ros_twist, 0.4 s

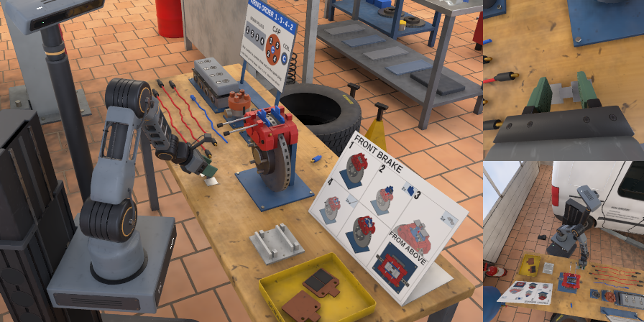R 251 448 40, 65 35 -67, 48 -88 1, 46. Base. Camera 477 -884 1034, -7 81 -58, 100 8 -1

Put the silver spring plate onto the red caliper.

twist: {linear: {x: 0.000, y: 0.000, z: 0.000}, angular: {x: 0.00, y: 0.00, z: 0.00}}
gripper: {position: 0.000}
cmd_vel: {linear: {x: 0.000, y: 0.000}, angular: {z: 0.000}}
